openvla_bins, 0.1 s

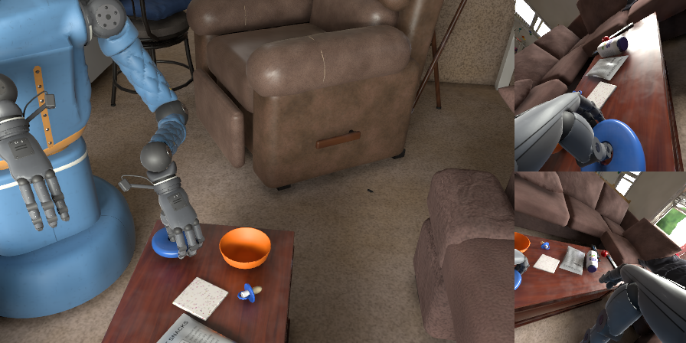R -403 57 932, -1 82 57, 59 46 -66, 96, tips 17 -13 122, 29 106 123, 6 107 125, -18 107 121. L -186 178 1158, 0 82 57, -60 -46 66, 34, tips 17 -23 123, 26 -72 124, 6 -75 124, -15 -69 121. Camera 843, 1 -82 -57

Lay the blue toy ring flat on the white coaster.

128 128 128 128 128 128 255 128 128 128 128 128 128 128 128 128 128 128 128 136 132 114 128 128 128 51 128 128 128 128 129 128 128 129 128 128 128 128
